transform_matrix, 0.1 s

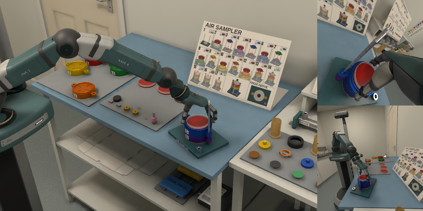R 586 506 94, 0 0 -100, 74 68 0, 96, tips 15 -10 124, 21 100 126, 4 104 125. Base. Camera 1337 -625 1085, -53 64 -56, 79 61 -6
matrix: -0.676 0.737 -0.001 0.586 0.737 0.676 0.002 0.506 0.002 0.001 -1.000 0.094; gripper: 0.096; thumb: 0.015 -0.010 0.124; index: 0.021 0.100 0.126; middle: 0.004 0.104 0.125
base: 0.000 0.000 0.000

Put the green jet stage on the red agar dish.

matrix: -0.677 0.736 -0.002 0.586 0.736 0.677 0.003 0.507 0.003 0.001 -1.000 0.119; index: 0.021 0.104 0.125
